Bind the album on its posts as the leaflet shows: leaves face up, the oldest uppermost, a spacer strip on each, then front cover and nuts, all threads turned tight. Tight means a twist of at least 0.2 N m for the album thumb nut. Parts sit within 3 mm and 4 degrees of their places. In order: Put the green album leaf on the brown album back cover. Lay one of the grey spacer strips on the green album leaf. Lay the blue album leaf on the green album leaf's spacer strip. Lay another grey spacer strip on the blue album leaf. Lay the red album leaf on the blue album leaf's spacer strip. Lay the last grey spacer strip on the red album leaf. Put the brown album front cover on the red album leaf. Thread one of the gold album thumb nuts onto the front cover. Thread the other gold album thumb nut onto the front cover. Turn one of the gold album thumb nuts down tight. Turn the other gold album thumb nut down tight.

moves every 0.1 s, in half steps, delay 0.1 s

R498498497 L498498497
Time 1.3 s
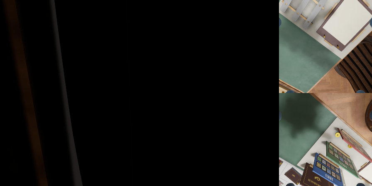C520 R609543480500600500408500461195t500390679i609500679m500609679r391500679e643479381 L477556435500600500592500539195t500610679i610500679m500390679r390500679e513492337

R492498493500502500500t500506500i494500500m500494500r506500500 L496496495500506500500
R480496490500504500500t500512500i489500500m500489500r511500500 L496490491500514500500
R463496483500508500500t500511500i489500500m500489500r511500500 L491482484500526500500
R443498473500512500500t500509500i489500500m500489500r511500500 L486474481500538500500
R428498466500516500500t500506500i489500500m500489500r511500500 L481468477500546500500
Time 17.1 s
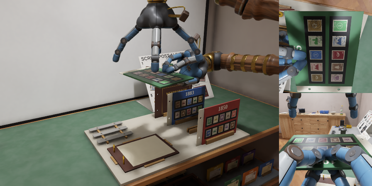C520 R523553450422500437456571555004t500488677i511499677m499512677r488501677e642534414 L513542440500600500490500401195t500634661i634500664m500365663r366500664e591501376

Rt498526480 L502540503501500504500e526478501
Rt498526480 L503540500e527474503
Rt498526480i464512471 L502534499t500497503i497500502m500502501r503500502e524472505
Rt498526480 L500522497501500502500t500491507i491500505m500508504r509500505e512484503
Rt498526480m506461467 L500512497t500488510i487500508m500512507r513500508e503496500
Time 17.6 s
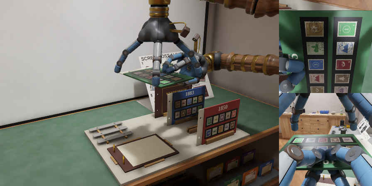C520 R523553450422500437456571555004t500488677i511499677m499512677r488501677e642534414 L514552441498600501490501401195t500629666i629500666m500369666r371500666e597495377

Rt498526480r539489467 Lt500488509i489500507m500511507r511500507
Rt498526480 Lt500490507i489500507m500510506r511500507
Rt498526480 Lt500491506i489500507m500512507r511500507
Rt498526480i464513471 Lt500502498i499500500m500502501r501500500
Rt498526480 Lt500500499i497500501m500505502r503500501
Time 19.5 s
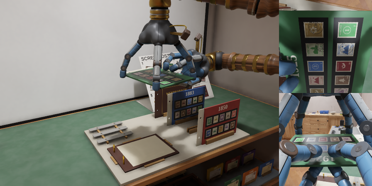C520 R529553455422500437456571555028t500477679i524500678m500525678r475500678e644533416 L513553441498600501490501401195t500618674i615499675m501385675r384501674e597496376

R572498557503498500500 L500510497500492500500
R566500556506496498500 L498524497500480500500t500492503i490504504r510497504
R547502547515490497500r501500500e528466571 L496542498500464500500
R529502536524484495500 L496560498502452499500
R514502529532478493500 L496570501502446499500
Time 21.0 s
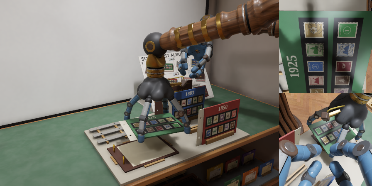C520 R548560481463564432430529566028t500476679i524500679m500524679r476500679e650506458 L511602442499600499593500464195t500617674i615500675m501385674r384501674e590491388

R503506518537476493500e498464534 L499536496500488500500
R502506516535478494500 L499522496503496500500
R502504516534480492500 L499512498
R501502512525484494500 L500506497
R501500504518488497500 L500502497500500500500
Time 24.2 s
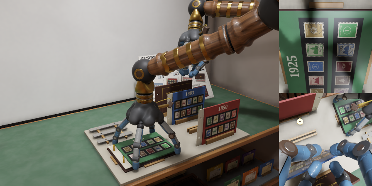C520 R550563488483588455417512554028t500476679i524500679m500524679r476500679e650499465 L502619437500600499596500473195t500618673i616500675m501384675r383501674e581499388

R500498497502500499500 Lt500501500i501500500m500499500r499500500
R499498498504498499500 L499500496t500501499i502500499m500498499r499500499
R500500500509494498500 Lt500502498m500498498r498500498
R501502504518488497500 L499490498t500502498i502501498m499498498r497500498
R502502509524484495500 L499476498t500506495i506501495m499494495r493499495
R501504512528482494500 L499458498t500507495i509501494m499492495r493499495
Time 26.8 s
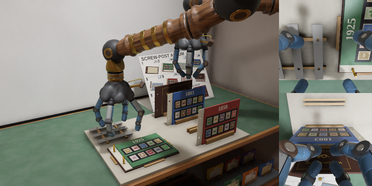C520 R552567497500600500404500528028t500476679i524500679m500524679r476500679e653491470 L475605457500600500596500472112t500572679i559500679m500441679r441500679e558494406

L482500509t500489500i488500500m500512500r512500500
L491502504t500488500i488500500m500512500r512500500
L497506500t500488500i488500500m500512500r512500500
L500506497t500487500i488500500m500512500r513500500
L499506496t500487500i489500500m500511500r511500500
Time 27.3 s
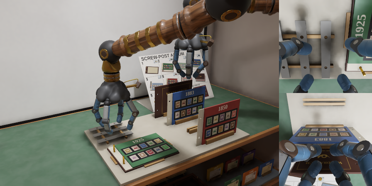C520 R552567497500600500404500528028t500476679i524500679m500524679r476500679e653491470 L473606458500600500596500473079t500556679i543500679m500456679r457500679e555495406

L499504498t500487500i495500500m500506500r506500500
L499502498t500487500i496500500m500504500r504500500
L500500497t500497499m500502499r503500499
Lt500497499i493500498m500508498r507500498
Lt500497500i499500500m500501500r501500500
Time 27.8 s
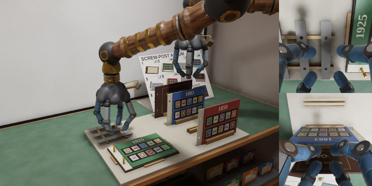C520 R552567497500600500404500528028t500476679i524500679m500524679r476500679e653491470 L473607458500600500596500472055t500542679i534500678m500466678r467500678e554495406

Lr499500500
R499500496 L499500498t500496500r497500501
R499508496 L498506497t500498499i498500499m500502499r502500499
R500522497502498499500 L499514496t500498500i501500500m500499500r499500500
R499540498 L499524496
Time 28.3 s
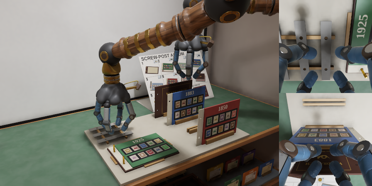C520 R552569497500600500404500527028t500476679i524500679m500524679r476500679e652492470 L473609458500600500596500473051t500537678i534500678m500466678r466500678e554496406

R499554496 L500530497
R499560496 L500530497
R500558497e488516491 L500524497
R500550497 L500520497
R500540497t500503500i497500500m500498500r502500500 L500516497t500497500i498500500m500502500r502500500
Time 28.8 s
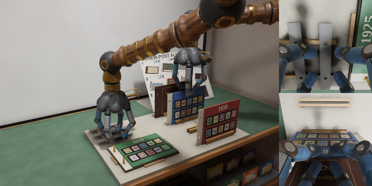C520 R552585497501600500404500527028t500476679i524500679m500524679r476500679e650497467 L473617457500600500596500473052t500536679i535500679m500464679r465500679e550499404

R500526497t500505500i495500500m500495500r505500500 L499510498t500491500i492500500m500508500r508500500
R500514497t500505500 L499506498t500488500i489500500m500512500r511500500
Rt500505500i495500500m500495500r505500500 Lt500498499i497500499m500503499r503500499
Rt500505500i495500500m500495500r505500500 Lt500494497i492500497m500508497r508500497
Rt500505500i495500500m500495500r505500500 Lt500491495i488500494m500511494r512500494
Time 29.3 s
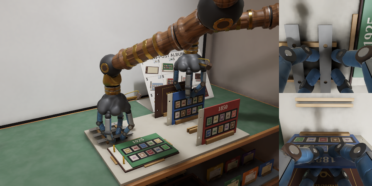C520 R552589497500600501404500527015t500483679i518500679m500518679r482500679e649498465 L473618458500600500596500472037t500528678i528500678m500472678r472500678e549500404

R499498498t500505500i494500500m500495500r505500500 Lt500490496i487500494m500513494r513500494
Rt500501500i494500500m500494500r501500500 Li489501495m499511495r511499495
Rt500502499i498500499m500498499r503500499
Rt500513492i483500489m501482489r519499489 Li489503495r509497496
Rt500525483i468500475m501467475r534499475
Rt500531477i459501465m501458465r543499464
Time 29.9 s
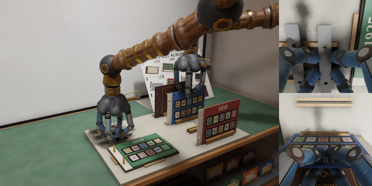C520 R552589497500600501404500527007t500487679i513499678m499514679r486501679e649498465 L473619458500600500596500473030t500525677i525498677m501475677r475501677e549500404

Ri461501467r541498466
Rt500528479i463501469m502461467 L500498497
hold
Li490504495m498510496r509497496
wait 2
R500492497 L500492497e496492508
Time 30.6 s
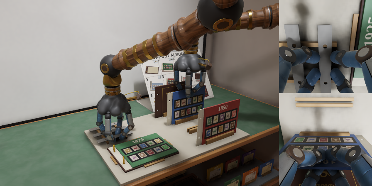C520 R552589497500600501404500527004t500489677i511499677m498512677r488502678e649498465 L473618458500600500596500472030t500525677i525499677m501475677r475501677e549500404

R500484497i463502470r540496467 L500482497
R500470497 L502466496500502500500i489505496m497510496r509496496
R499458496 L501456492500508500500
R500444497 L504458482500522500500
R499434498e501474519 L507466470500538500500
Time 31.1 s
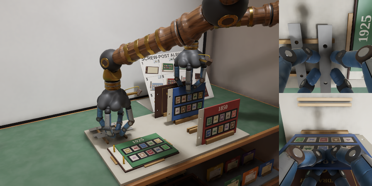C520 R552582497500600501404500527004t500489677i511499677m499512677r488502678e651496467 L474611457500600500595500468031t500525678i525499678m501475678r475501677e555498404

R499424498e502468523 L512480459500554500500
R498420497e501470522 L514494452500566500500
R498418497e500470520 L514500448499572498500
R498420497e500470520 L514498448499572498500
R499422498i463503470m503461468r540495467e498470521 L515498447500570500500
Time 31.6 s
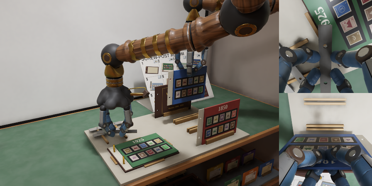C520 R552561497500600501404500527004t500489677i511499677m499512677r488502678e653488472 L477607445500600500562500421031t500525678i525499678m501475678r475501677e563506392

R500428497e496472518 L516498448500570500500i489505494m496510495r509495496
R500444497e495478514 L515498449499570498500
R498464497e494486509 L514498448499570498500
R498482497e495492506 L513500451500566500500
L512502456500560500500
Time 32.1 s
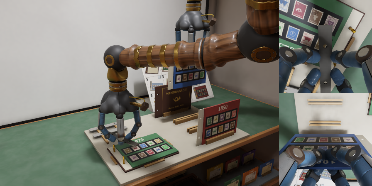C520 R552547497500600501404500527004t500489677i511499677m499512677r488501678e653483475 L481607432499600500500500400031t500525678i525499678m501475678r475501677e567519372

Rt499528480i463504470m504461468r540494467 L509506468499544498500
L506510478499526498500
L502510489500512497500
L499508496
L499504498
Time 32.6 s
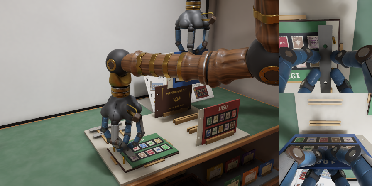C520 R552547497500600501404500527004t500489677i511499677m499512677r488501678e653483475 L483609426500600500470500405031t500525678i525499678m501475678r475501677e566523364

Rt499528479i464505470r540493466 L500502497500498500500e500496510
Li489506495m495510495
hold
hold
L495500496
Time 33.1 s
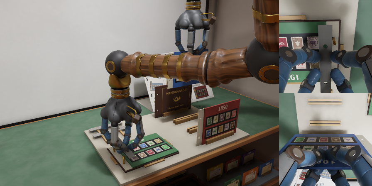C520 R552547497500600501404500527004t500489677i511499677m499512677r488501678e653483475 L483609426500600500471500404031t500526678i525499678m501475678r475501677e567523365

Rt499528479r540492466 L491502494
Rt499528479 L486504491502500499500
Rt499528479 L484504489
Rt499528479 L487504489502498499500
Rt499528479i464506470 L491502492
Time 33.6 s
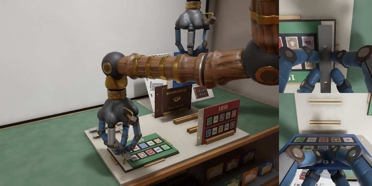C520 R552547497500600501404500527004t500489677i511499677m499512677r488501678e653483475 L480610424501600501471501404031t500526678i525499678m501475678r475501677e564524365

Rt499528479 L494502495
Rt498528479r540491466 L498506497i489507494r509494496
Rt498528480m505461468 L499510498
Rt498528480 L500510497
Rt498528479 L500512497
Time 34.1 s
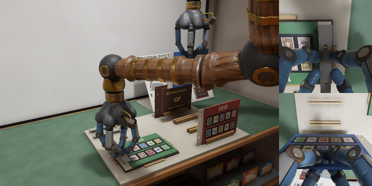C520 R552547497500600501404500527004t500489678i511499677m499512677r488501678e653483475 L479612424501600501472501404031t500526678i525500677m501475678r474500677e563524365

Rt498528479 L500514497
Rt498528479i464506471 L499512498
Rt498528479 L499508498
Rt498528479
Rt498528479i464507471r540490466 L500500497
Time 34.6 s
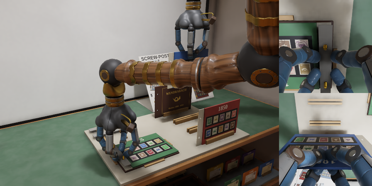C520 R552547497500600501404500527004t500489677i511499677m499512677r488501678e653483475 L479616424501600501472501404031t500526678i525500677m501475678r474500677e562525364

Rt498528479
Rt498528479
Rt498528480 Lt500495498i492504496m496508496r507496497
Rt498528480 Lt500498499i497502499m498503499r503499499
Rt498528479 L500496497t500501500i501500500m500499500r499500500
R497498492496502501500t498528479r540490465 Lt500501500i501500500m500499500r499500500
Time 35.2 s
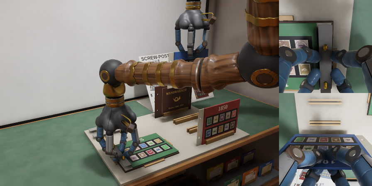C520 R552547497500600501404500527004t500489678i511499677m499512677r488501678e653483475 L479615424501600501472501404033t500527678i526499678m501474678r474501678e563525364

R493500488490506503500t498528479 L499496498t500502500i502500500m500498500r498499500
R489500481482512503500t498528479m506461467 L499488498t500502500i502501500m500498500r497499500
R486500478476516505500t498528479r540489465 L500474497t500506500i506501500m499493500r493499500
R484502472472518506500t498528479 L502454499t500512500i512501500m499487500r487499500
R484502472471520504500t498528479i464508471 L506436501t500516501i517500501m499483501r483499501e517488513
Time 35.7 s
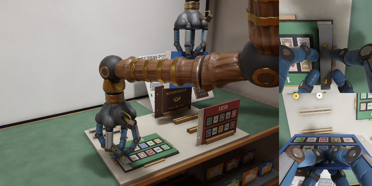C520 R549547492496598483407502538004t500489678i511499677m499512677r488501677e651488473 L480610424501600501472501404046t500534678i532500678m500467678r467500678e564524364

R483504470471520504500t498528479 L515426504500498500500t500518501i519500501m500481501r481500501e524482519
R483504470470518507500t498528479 L526422508500496500500t500518500i520500501m500480501r481500501e529478519
R483504470470518507500t498528479 L536420515498494501500t500518500i520500500m500480500r481500500
R483502470472520506500t498528479 L540418518497494500500t500518500i520500500m500480500r481500500
R485504469471520504500t498528479 L543418518499494498500t500518500i519500500m500481500r481500500
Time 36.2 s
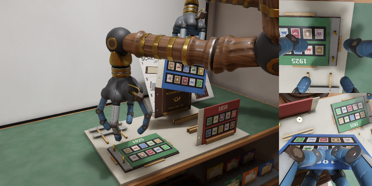C520 R544548484485589458416511553004t500489678i511499677m499512677r488501677e648495468 L487588427500600501475501403103t500562679i561500679m500439679r439500679e573518368

R485504469469520505500t498528479r540488465 L543418518499492498500t500518500i519500500m500481500r481500500
R483504470470520507500t498528479 L543420518497492500500t500518500i519500500m500481500r481500500e533466525
R483504470470520507500t498528479 L544420520498494501500t500518500i519500500m500481500r481500500e532464526
R485506469472518506500t498528479 L543418521500494500500t500519500i519500500m500481500r481500500
R485504469472518506500t498528479 L542418516499492498500t500517500i518500500m500482500r481500500
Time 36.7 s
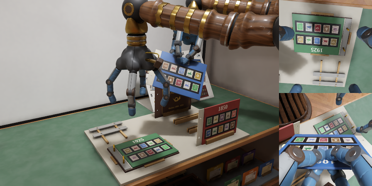C520 R539550475469572437426524563004t500489678i511499677m499512677r488501677e646504461 L500564434500600501483501402167t500594679i593500680m500407680r407500679e583510372

R485504469469520505500t497528479m507461468e497528472 L542418516499492498500t500517499i518500499m500482499r481500499
R483506467469520505500t497529479 L541420519499494498500t500517498i518500497m500478496r482500497e530458530
R482506469470520507500t497529479 L541422519499494498500t500513496i518500494m502474491r482500494e542434541
R482504469470520507500t497529479i465509471 L540428518499496498500t500516491i518500490m505471484r482500490e553414545
R483504467470520507500t497529479 L532444513t500519488i519500488m506471480r481500488e547418540
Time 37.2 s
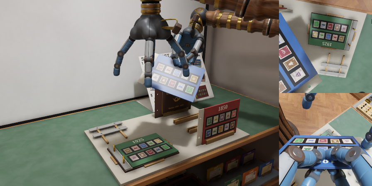C520 R534550467455552428436538567004t500489678i511499677m499512677r488501677e646513451 L510545438500600501490501401195t500615675i617500674m498376672r382500674e595495380

R483506467470520507500t497529479r540488465 L520464507498500501500t500517487i518500489m503482486r483500489e533434531
R482506466470520507500t497529479 L508482501t500512491m501495496e517462520
R483506467469520505500t497529479 Lt500505495i506500496m500501501
R483506467469520505500t497529478 Lm500501501
R485504466472520506500t497529478r540487465
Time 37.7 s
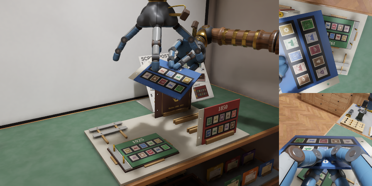C520 R529551459439528426446554565004t500489678i511499677m499512677r488501677e645524437 L513540439500600500490500401195t500634662i635500663m500364663r365500663e600486384

R485506463472518506500t497529478
R485506466470518507500t497529478m508462468 L500498497m500501500
R483506467470518507500t497529478
R485504469474518505500t497529478
R489502476481512504500t497529478
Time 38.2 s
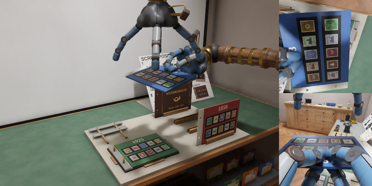C520 R524552451425505434454568557004t500489678i511499677m499512677r488501677e642533417 L513540439500600500490500401195t500634661i634500663m500365663r365500663e600486384

R493502483487508502500t497529478
Rt497529478
R499498496t497529478
Rt497529478
R499498496t497529478
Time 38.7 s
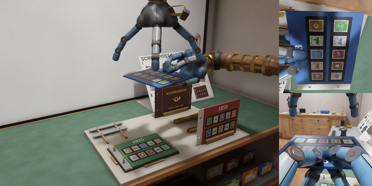C520 R524553450423500437455571555004t500489678i511499677m499512677r488501677e640535412 L513540439500600500490500401195t500634661i634500663m500365663r365500663e600486384

Rt497529478r540486465
Rt497529478
Rt497529478m509462468
R499498496t497529478i465510472
Rt497529478
Rt497529478
Rt497529478
Rt497529478
Rt497529478 L499504498
Rt497529478 L499512498500500497500e502486509
Rt496529478 L499524498e505476514
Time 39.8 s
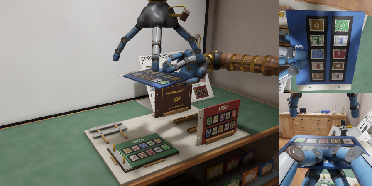C520 R523553449423500436455571555004t500488678i511499677m499512677r488501677e640535412 L513541440501600500490500401195t500634661i634500663m500365663r365500663e600485384

Rt496529478 L499538498502502496500e504482512
Rt496529478 L500544497502502496500e496500505
Rt496529478 L500538497502502496500e494510499
Rt496529478 L499530498t500494505i494500503m500506503r506500503e493510498
Rt496529478r540485464 L498518497t500489509i488500507m500512507r512500507
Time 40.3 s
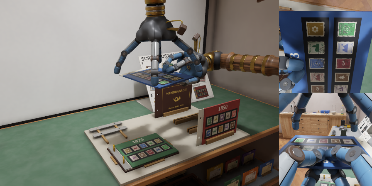C520 R523553449423500436455571555004t500488678i511499677m499512677r488501677e640535412 L513552440504600501488502401195t500631664i632500665m500368665r368500665e599484385

Rt496529478 L500508497t500488509i487500508m500513508r512500508
Rt496529478 Lt500489508i489500508m500511508r510500507
Rt496529478m510462469 Lt500491507i489500508m500512508r512500508
Rt496529478i465511472 Lt500492505i489500507m500511507r512500507
Rt496529478 Lt500503497i498500500m500502500r503500501
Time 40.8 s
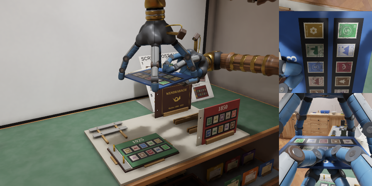C520 R523553449423501436455571555004t500488678i511499677m499512677r488501677e640535412 L513553440504600501488502401195t500618674i618500675m500382675r381500674e599485385

R499498496t496529478 Lt500500498i495500501m500505501r506499502
Rt496529478 Lt500496500i490501503m499510503r511499503
Rt496529478 Lt500493502r512499504
Rt496529478
Rt498516490i481504488m504479486r524492484 Lt500495502
R500498497t500499500i499500500m500499500r501500500 Li491502503
Ri501500500m500501500r499500500
Rt500499500i501501500m501501500r499500500 Lm498508503
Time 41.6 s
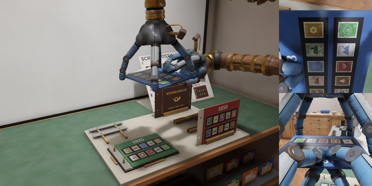C520 R524553449423500436455571555007t500487678i512499678m498513678r486501678e640535412 L513553440504600501488502401195t500618672i616500675m501385675r383501674e599485385

Rt500499499i502501499m501501499r499499499 Li492502503
Rt500498499i502501499m501502499r498499499 Lr510498504
R507498502t500491500i510501500m502509500r492499500 Lt500494503i492503503
R518498511t500489500i512502501m503511501r490498500 Lm497507503
R536498528t500492501i509501502e521492525
R555498544t500498501i504500502m501503501r497500501e529488536 Lt500494502i492503503
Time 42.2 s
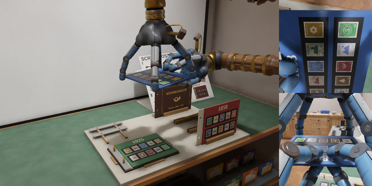C520 R528553453423500436455571555029t500475678i523500678m500524678r476500678e642534414 L513553440504600501488502401195t500618673i616500675m501384675r383501674e599485385

R569500553i500500501r500500501e531484542 L498504497500496500500
R572500554504498499500 L498516497500486500500i492504503
R562500544510492497500 L498534497500472500500
R549500526519486496500 L496552498498458501500
R536502508528482494500 L494566499498448501500e497492510
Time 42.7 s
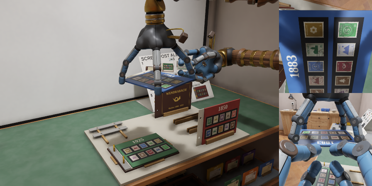C520 R544553465425505434454568557028t500476679i524500679m500524679r476500679e650529424 L513559440504600501504501400195t500618672i616500675m501384675r383501674e599484385

R526504495535478494500 L496572501498442501500m496507502r509497503e495490514
R520506490537474493500 L496574498500440503500e492492513
R519506489537474493500 L496576498500440503500e491496514
R521504487537474493500 L497574500500440503500e486498518
R522504489537476493500e523476535 L496574501498442501500e481498521
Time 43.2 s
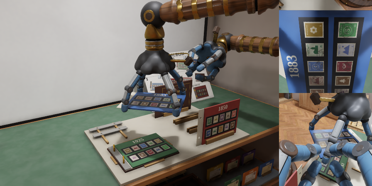C520 R552556464443535425443549566028t500476679i523500679m500524679r476500679e655524433 L512582441502600500561499421195t500618672i616500675m501384674r383501674e597483389

R521504487537476493500e536464543 L497574500500442500500
R521506487538474492500e536462543 L496574498501440502500t500493503i492505503
R523506488538474492500e525472531 L496572498500444503500
R521506487537476493500e525474527 L494566499498452501500
R519504486537476493500e536460538 L496556498500466500500
